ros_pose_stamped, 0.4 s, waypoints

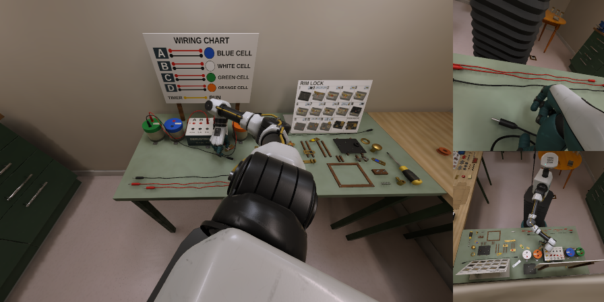R 252 -523 44, -28 0 -96, 0 100 0, 25, tips 16 19 107, 16 75 107, 6 43 74, -10 40 66, -22 39 59. Base. Head -64 50. Camera 28 -76 657, 28 -58 -77, -90 -44 1
pose: {position: {x: 0.2515, y: -0.5234, z: 0.0444}, orientation: {x: -0.001, y: -0.990, z: -0.002, w: 0.139}}
gripper: {position: 0.0253}
thumb: {thumb_x: 0.0164, thumb_y: 0.0188, thumb_z: 0.1065}
index: {index_x: 0.0163, index_y: 0.0749, index_z: 0.1075}
middle: {middle_x: 0.0062, middle_y: 0.0433, middle_z: 0.0743}
ring: {ring_x: -0.0103, ring_y: 0.0402, ring_z: 0.0659}
little: {little_x: -0.0217, little_y: 0.0393, little_z: 0.0594}
base: {forward: 0.0000, left: 0.0000, turn_left: 0.000}
head: {pan: -1.117, tilt: 0.871}

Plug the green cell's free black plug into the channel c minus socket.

pose: {position: {x: 0.2261, y: -0.5203, z: 0.0096}, orientation: {x: -0.038, y: -0.990, z: -0.005, w: 0.138}}
gripper: {position: 0.0133}
thumb: {thumb_x: 0.0171, thumb_y: 0.0256, thumb_z: 0.1066}
index: {index_x: 0.0171, index_y: 0.0658, index_z: 0.1075}
middle: {middle_x: 0.0062, middle_y: 0.0433, middle_z: 0.0744}
ring: {ring_x: -0.0104, ring_y: 0.0403, ring_z: 0.0653}
little: {little_x: -0.0214, little_y: 0.0394, little_z: 0.0595}
base: {forward: 0.0002, left: 0.0001, turn_left: 0.000}
